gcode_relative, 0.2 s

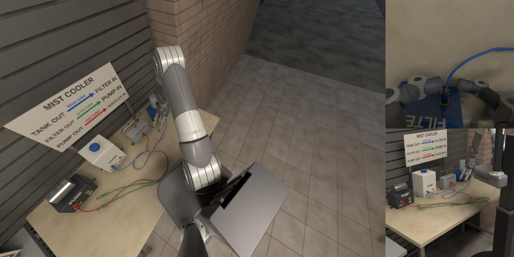R 621 -168 63, 12 5 -99, -36 93 0, 21, tips 0 -23 158, 30 124 158, 0 21 160, -30 120 161. Base. Camera -9 109 917, 39 -37 -85, -68 -73 0

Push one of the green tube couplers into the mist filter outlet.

G91 G1 X-19.3 Y7.7 Z18.4 A-0.4 B1.3 C1.2 S21.9
M100 (middle) 0.0 -1.0 -0.2
